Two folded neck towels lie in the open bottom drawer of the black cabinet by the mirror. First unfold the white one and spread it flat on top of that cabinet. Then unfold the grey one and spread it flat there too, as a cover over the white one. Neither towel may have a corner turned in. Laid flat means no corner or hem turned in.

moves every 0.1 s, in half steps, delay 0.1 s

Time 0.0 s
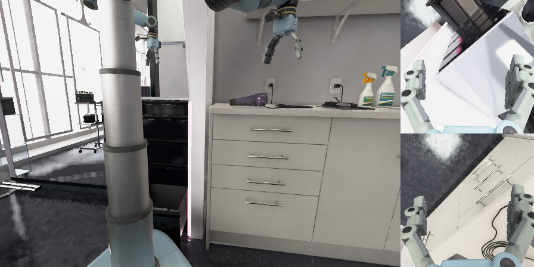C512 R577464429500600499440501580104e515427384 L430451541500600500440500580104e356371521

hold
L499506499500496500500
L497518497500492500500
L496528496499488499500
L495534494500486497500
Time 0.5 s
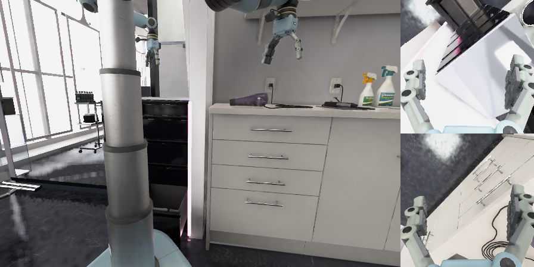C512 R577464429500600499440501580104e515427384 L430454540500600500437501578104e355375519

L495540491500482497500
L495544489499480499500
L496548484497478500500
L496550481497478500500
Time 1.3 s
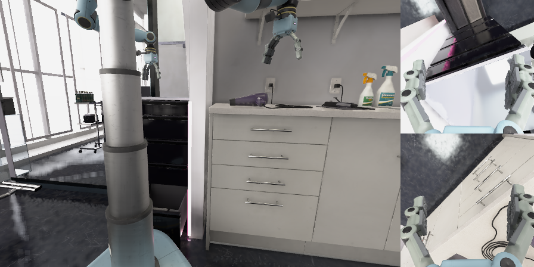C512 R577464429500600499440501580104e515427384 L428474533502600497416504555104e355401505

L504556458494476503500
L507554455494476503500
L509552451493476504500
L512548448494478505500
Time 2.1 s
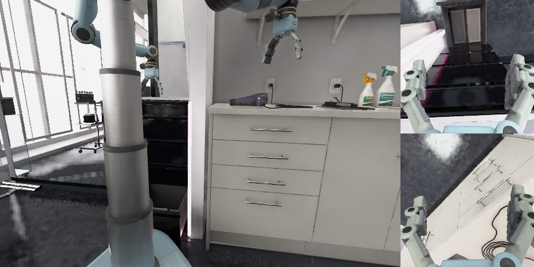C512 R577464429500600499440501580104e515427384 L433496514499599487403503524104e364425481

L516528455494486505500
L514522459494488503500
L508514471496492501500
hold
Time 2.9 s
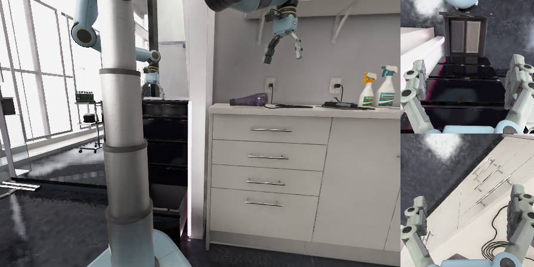C512 R577464429500600499440501580104e515427384 L436502504498599483401500514104e371432470

R500508500e500508500 L500508500e501510501
R500516500e500518500 L500516500e501518501
R500526500e500528500 L500526500e500528500
R500534500e500536500 L500532500e500536500
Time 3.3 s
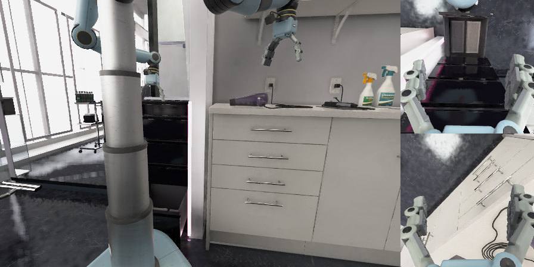C512 R577466429500600499440501580104e515429384 L436504504498598483401500514104e371434470

R499542499e500542500 L499542499e500542500
R499548499e499544499 L499548499e501544499
R500552500e499544499 L500552500e506546497
R500550500e499544499 L500548500e504546499
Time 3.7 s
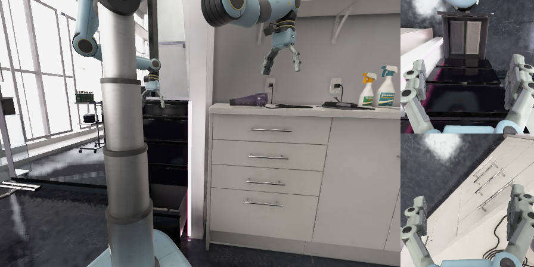C512 R577476429500600499440501580104e515437384 L436514504498598483401500514104e371442470

R500544500e500544500 L500544500e501544499
R499540499e500544500 L500542500e500542500
R499540499e500542500 L500542500e500542500
R500540500e500542500 L499540499e500542500
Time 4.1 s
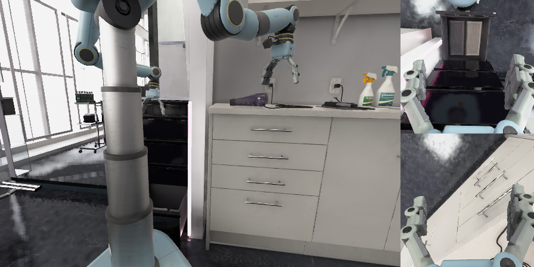C512 R577486429500600499440501580104e515446384 L436524504498598483401500514104e371451469

R500542500e500542500 L499540499e500542500
R500540500e500542500 L500540500e500542500
R499542499e500542500 L500542500e501542501
R500540500e500542500 L500540500e501542501
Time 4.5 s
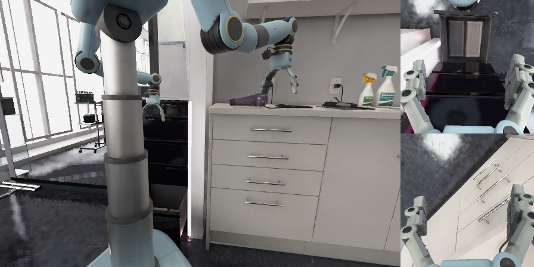C512 R577496429500600499440501580104e515458384 L436533504498598483401500514104e371462469

R500540500e500542500 L500540500e500542500
R500542500e500542500 L500542500e500542500
R499542499e500542500 L499542499e500542500
R499540499e500542500 L499538499e499542501
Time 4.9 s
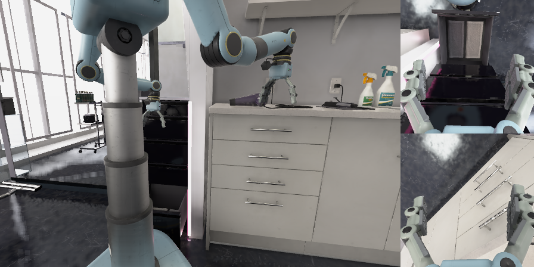C512 R577505429500600499440501580104e515467383 L436543504498598483401500514104e371471469

R500540500e500542500 L500540500e501542501
R500540500e501542501 L500540500e501542501
R500540500e500542500 L500542500e501542501
R500540500e500542500 L499540499e500542500
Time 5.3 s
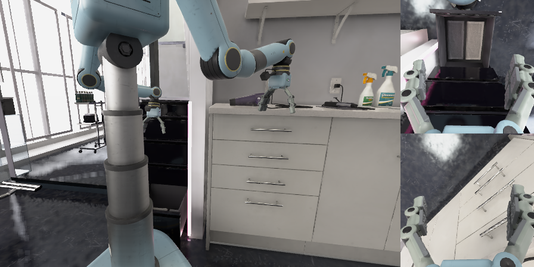C512 R577513429500600499440501580104e515476384 L436551504498598483401500514104e371480470

R500540500e500542500 L499540499e501542501
R500540500e500542500 L500540500e500542503
R500540500e500544500 L500540500e500542503
R500542500e500544500 L500542500e501542501
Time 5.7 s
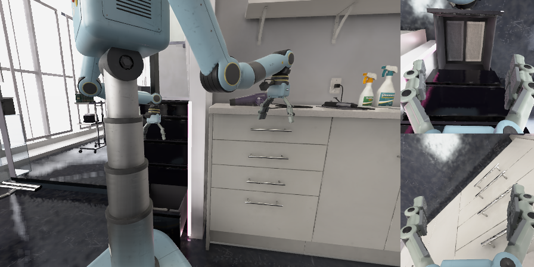C512 R577521429500600499440501580104e515482384 L436559504498598483401500514104e371486470

R500542500e500544500 L500542500e501542501
R500542500e500544500 L500542500e501542501
R500540500e501544501 L500538500e500542503
R500534500e501544501 L500534500e497540506
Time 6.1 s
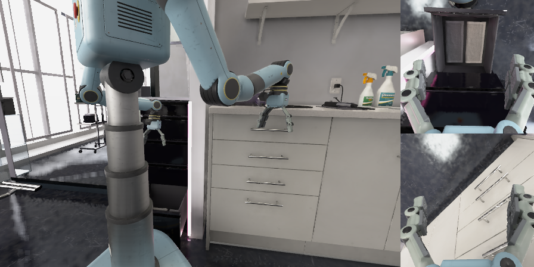C512 R577530429500600499440501580104e515492384 L436568504498598483401500514104e371495470

R499524499e503540503 L500526500e496536507
R499516499e501526501 L499518499e497524503
hold
L500502500
